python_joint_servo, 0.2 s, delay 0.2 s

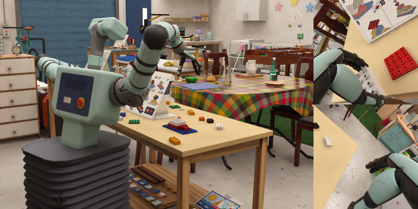R joints 50 147 -5 131 141 -79 87, 371 -310 342, 0 0 -100, 91 -42 0, 81, tips 13 -10 103, 18 89 104, 3 90 105. L joints 55 104 -59 99 88 -43 51, 529 518 80, 1 1 -100, -97 -23 -1, 58, tips 13 -4 104, 17 -75 105, 3 -76 105. Torso joints 158. Base. Camera -1006 -1324 563, 74 64 -21, 66 -75 0
right.servo_j([0.870, 2.562, -0.091, 2.281, 2.464, -1.379, 1.519])
right.gripper.move(0.081)
right.move_thumb(0.013, -0.010, 0.103)
right.move_index(0.018, 0.089, 0.104)
right.move_middle(0.003, 0.090, 0.105)
left.servo_j([0.952, 1.818, -1.024, 1.730, 1.531, -0.747, 0.891])
left.gripper.move(0.058)
left.move_thumb(0.013, -0.004, 0.104)
left.move_index(0.017, -0.075, 0.105)
left.move_middle(0.003, -0.076, 0.105)
torso.move(0.158)
base.move(0.000, 0.000, 0.000)

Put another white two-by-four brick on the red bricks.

right.servo_j([0.869, 2.561, -0.090, 2.281, 2.463, -1.377, 1.520])
left.servo_j([0.886, 1.957, -1.032, 2.057, 1.296, -0.716, 1.217])
left.gripper.move(0.043)
left.move_thumb(0.014, -0.026, 0.102)
left.move_index(0.017, -0.060, 0.104)
left.move_middle(0.003, -0.068, 0.104)
